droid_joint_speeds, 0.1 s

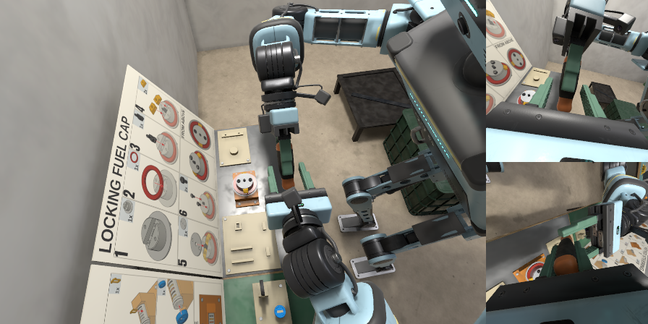R joints 116 30 -67 110 -81 65 -102, 473 30 152, 1 72 -69, 0 69 72, 29. L joints 87 43 -45 116 -66 51 -38, 472 40 151, -1 -97 -25, -100 1 1, 54. Torso joints 288. Base. Camera 558 311 649, 0 -53 -85, -99 11 -7

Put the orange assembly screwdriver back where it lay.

[0.00, 0.00, 0.00, 0.00, 0.00, 0.00, -0.01, 1.00, 0.02, 0.00, 0.00, -0.02, -0.01, 0.01, 0.00, 0.87, 0.000, 0.000, 0.000, 0.00]
